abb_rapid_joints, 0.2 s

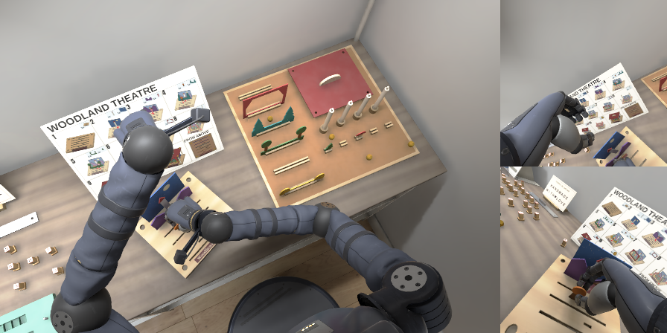R joints 40 6 -55 103 14 -83 50, 516 91 73, 4 19 -98, 96 27 9, 12, tips 15 33 125, 23 60 125, 6 60 126, -10 41 66, -22 40 59. L joints 98 13 -62 79 58 -103 55, 610 25 385, 0 0 -100, -100 0 0, 30, tips 15 -24 124, 21 -69 126, 4 -69 125, -12 -70 122, -27 -72 109. Torso joints 725. Base. Camera 249 27 1083, 28 -19 -94, -56 -83 0
T_ROB_R: MoveAbsJ [40.3,6.0,-54.8,102.8,14.4,-82.9,49.8], vmax, fine, tool0;
T_ROB_R: g_MoveTo 12.2;
T_ROB_R: Set_thumb [14.5,33.2,124.5];
T_ROB_R: Set_index [23.3,60.4,125.1];
T_ROB_R: Set_middle [6.4,60.4,125.9];
T_ROB_R: Set_ring [-10.2,40.6,66.1];
T_ROB_R: Set_little [-21.8,39.6,59.1];
T_ROB_L: MoveAbsJ [98.1,12.8,-61.8,79.0,57.5,-103.0,55.3], vmax, fine, tool0;
T_ROB_L: g_MoveTo 29.7;
T_ROB_L: Set_thumb [15.1,-24.4,124.4];
T_ROB_L: Set_index [21.0,-68.8,125.6];
T_ROB_L: Set_middle [4.1,-69.2,125.4];
T_ROB_L: Set_ring [-12.4,-70.2,121.7];
T_ROB_L: Set_little [-27.4,-72.3,109.3];
Set_torso [724.8];
Set_base [0.0,0.0,0.0];

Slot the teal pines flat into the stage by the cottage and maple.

T_ROB_R: MoveAbsJ [42.1,5.7,-53.4,104.2,16.0,-85.8,49.2], vmax, fine, tool0;
T_ROB_R: g_MoveTo 12.5;
T_ROB_R: Set_thumb [14.5,33.0,124.5];
T_ROB_R: Set_index [23.3,60.5,125.1];
T_ROB_R: Set_middle [6.4,60.5,125.8];
T_ROB_R: Set_little [-21.0,39.7,58.7];
T_ROB_L: g_MoveTo 29.2;
T_ROB_L: Set_thumb [15.2,-24.4,124.5];
T_ROB_L: Set_index [20.9,-69.0,125.6];
T_ROB_L: Set_middle [4.1,-69.1,125.4];
T_ROB_L: Set_ring [-12.5,-70.1,121.7];
T_ROB_L: Set_little [-27.3,-72.1,109.3];
